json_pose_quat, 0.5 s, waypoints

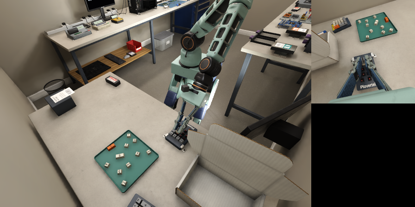R 507 190 77, 65 -10 -75, -14 -99 1, 13. Base. Camera 888 382 642, -55 -45 -70, -58 81 -7
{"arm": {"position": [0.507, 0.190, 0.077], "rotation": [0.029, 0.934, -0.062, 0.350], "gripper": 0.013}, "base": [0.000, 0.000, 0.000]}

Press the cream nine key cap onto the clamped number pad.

{"arm": {"position": [0.506, 0.185, 0.057], "rotation": [0.027, 0.935, -0.063, 0.347], "gripper": 0.007}}
